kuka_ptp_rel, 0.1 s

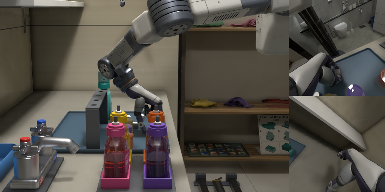R joints 83 50 -50 105 -115 100 -137, 569 -258 394, 0 0 -100, 100 0 0, 96, tips 15 -12 123, 21 106 124, 4 106 125, -13 107 122, -28 104 102. L joints 81 30 -114 79 115 -90 -117, 444 210 25, -6 24 -97, 97 25 0, 7, tips 15 -32 124, 15 -63 125, 7 -45 63, -10 -42 56, -22 -42 51. Torso joints 718. Base. Camera 244 1483 377, 16 -97 -19, -99 -17 0

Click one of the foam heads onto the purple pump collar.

L: GRIP(0.0)
